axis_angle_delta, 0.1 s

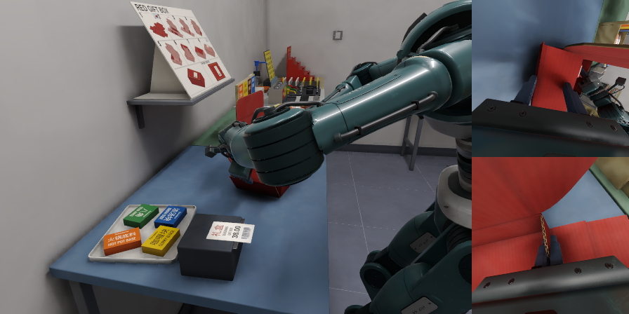R 526 -102 20, 61 3 -79, 6 -100 1, 3. L 472 136 88, 20 -67 -71, 4 -72 69, 53. Base. Camera 67 801 453, 53 -76 -38, -83 -55 -4

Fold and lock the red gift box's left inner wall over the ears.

right position: -0.3 0.4 -1.8; rotation: 0.21 -0.75 0.62 1.9; gripper: 0.0
left position: 0.2 -1.8 -1.2; rotation: -0.42 0.03 0.91 0.4; gripper: 5.3
base: 0.0 0.0 0.0
